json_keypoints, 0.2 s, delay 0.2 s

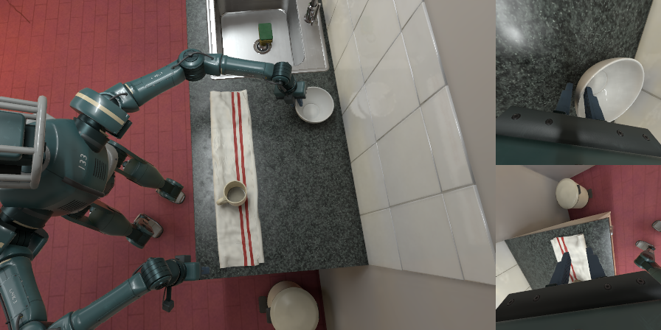R 548 -34 163, 35 16 -92, -75 -54 -38, 30. L 517 669 55, 35 14 -93, 86 33 37, 22. Camera 641 109 1153, -14 22 -97, 86 52 -1
{"right": {"points": [506.6, -53.2, 273.9, 566.8, -20.4, 172.3, 529.2, -47.3, 153.5]}, "left": {"points": [475.1, 651.8, 165.8, 535.1, 675.7, 62.4, 498.4, 661.5, 46.6]}}

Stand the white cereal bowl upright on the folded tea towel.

{"right": {"points": [506.6, -53.2, 273.9, 566.8, -20.4, 172.3, 529.3, -47.3, 153.5]}, "left": {"points": [475.1, 651.8, 165.2, 525.6, 672.0, 57.8, 507.9, 665.1, 50.1]}}
